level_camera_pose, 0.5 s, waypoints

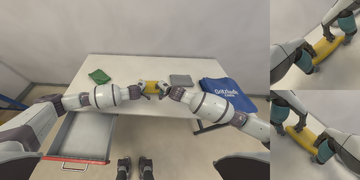R 208 661 453, -4 98 20, -19 -20 96, 42, tips 21 26 153, 30 89 155, 6 89 155. L 64 661 457, 7 98 20, -30 21 -93, 42, tips 21 -27 153, 30 -89 154, 6 -89 155. Base. Head 0 55. Camera 1489, 0 82 57, 100 0 0
R552665363496598520481480596042t500500500i500500500m500500500 L516665364507598520470521407042t500500500i500500500m500500500 B500500500 E500500

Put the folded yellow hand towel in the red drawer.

R552665365496598520481480596024t500508500i500488500m500489500 L516665366507598519470521407024t501490500i500508500m500509500
